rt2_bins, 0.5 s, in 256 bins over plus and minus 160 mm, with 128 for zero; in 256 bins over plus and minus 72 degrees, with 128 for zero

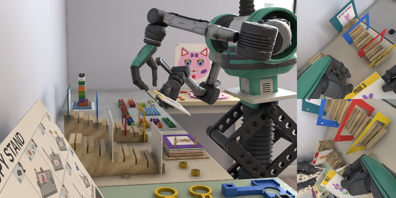R 394 110 181, 15 99 2, 59 -7 -81, 0, tips 15 39 124, 21 53 126, 4 52 125, -13 50 122, -28 49 109. L 462 179 235, -38 -3 -93, -92 12 37, 14, tips 15 -32 124, 21 -61 125, 4 -61 125, -12 -62 122, -28 -63 109. Base. Camera 663 1334 391, -17 -97 -17, -99 17 1

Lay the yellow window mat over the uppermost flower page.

0 110 128 102 124 159 126 255 128 128 128 128 128 128 128 128 128 128 128 128 128 128 128 124 80 95 129 96 130 217 128 128 128 128 128 128 128 128 128 128 128 128 128 128 128 128 128 128
